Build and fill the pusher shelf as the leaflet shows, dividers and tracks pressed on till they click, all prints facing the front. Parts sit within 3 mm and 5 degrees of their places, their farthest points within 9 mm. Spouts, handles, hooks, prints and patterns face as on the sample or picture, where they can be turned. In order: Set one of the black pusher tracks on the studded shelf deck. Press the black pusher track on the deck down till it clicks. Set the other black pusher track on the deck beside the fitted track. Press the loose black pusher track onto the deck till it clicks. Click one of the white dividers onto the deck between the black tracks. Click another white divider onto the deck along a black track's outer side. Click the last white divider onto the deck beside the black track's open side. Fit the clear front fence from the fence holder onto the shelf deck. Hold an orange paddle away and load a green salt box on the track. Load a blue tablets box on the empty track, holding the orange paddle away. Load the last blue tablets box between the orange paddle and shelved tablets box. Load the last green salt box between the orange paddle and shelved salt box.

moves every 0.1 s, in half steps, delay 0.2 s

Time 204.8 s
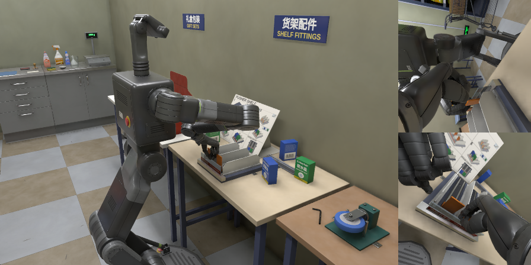C522 R510675601508600499587494549000t514544622i524552626m506551624r490541562l478540556e546603545 L496666626526572436588509546000t529449585i517450625m506456578r490460572l476461570e436616684

R498522492t502502500i499497499m499499500 L502492499t498501497
R498506494t502496501i500502500m500504501r500500502l500500501e499496504 L504478499t499501498
R501482496498500501500t502490502i501509501m500509502l500500502 L507468494503494503500
R503452497499500498500t501488501i501510501m500510501 L513464486510482508500e501476510
R511424495501500498500t500491501i500506499r500500502l500500502 L518466476518472512500
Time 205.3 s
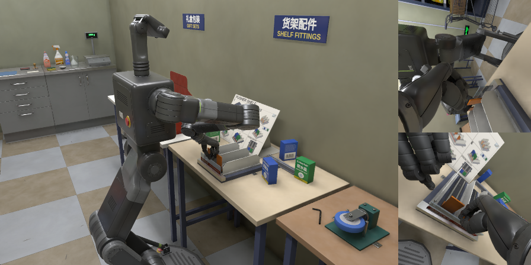C522 R510674600507600498587495549000t515543622i524553626m505553625r490541563l478540556e546603545 L497663626526573436588509546000t521456581i517452625m506456574r490460566l478461560e436616684

R523414492t500491501i499507499m500508500 L525472468523462517500
R548424487t500488501i499511499m501511500e526440451 L529484463527456522500
R580444482502498499500t500485500i500516500m501515500r500499501l501499501e529436424 L533490462526454526500
R610466477t500483500i500517500m501517500e530444395 L537494461524452529500
R627486472502496501500t500486500i500514500m500514500e520462381 L537496461522452529500
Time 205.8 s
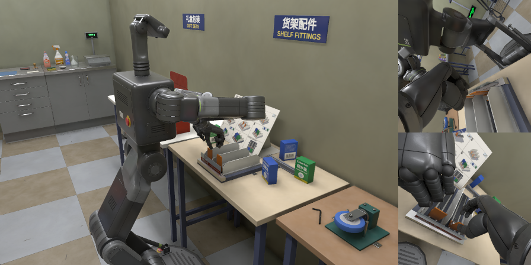C522 R517657599508600499587494549029t516525624i523568625m506569626r490541565l478540559e550592540 L503658620530586459569510572000t521456581i517452625m506456574r490460566l478461560e439611686

R635500472m500508499e512472383 L538496463519450532500
R637506471e504482393 L536496463516450535500
R635508472502498499500e497490412 L536496465512452536500
R638508473502496499500e494492423 L537498467509452535500
R638508473502496499500e493494442 L539496469506450536500
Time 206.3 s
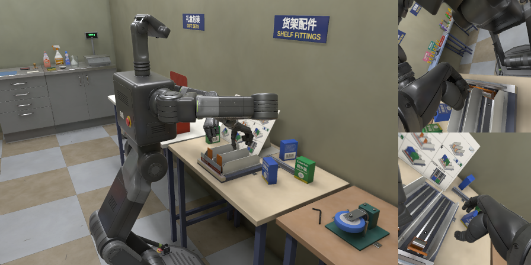C522 R551656593507600500586494551061t516509624i524585625m506585625r490540566l479539559e554582513 L513657612515598486530510595000t521456581i517452625m506456574r490460566l478461560e450607683

R636510474502498501500e494496462 L537500469504450536500
R634510474502498501500e496500478 L538500471500452537500
R634506474504498499500e499494490 L538498473495452536500
R633508472 L534504474493452535500e529510476
R632508475502498499500e503506520 L531510475490456532500e521508478
